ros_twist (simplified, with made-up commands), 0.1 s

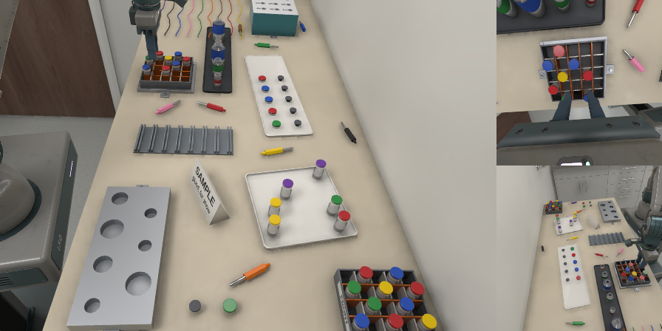R 382 425 86, -1 0 -100, -16 -99 0, 30. Camera 403 -495 587, 20 66 -72, 97 -22 7

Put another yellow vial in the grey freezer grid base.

twist: {linear: {x: 0.107, y: -0.264, z: -0.005}, angular: {x: 0.00, y: 0.00, z: 0.00}}
gripper: {position: 0.030}
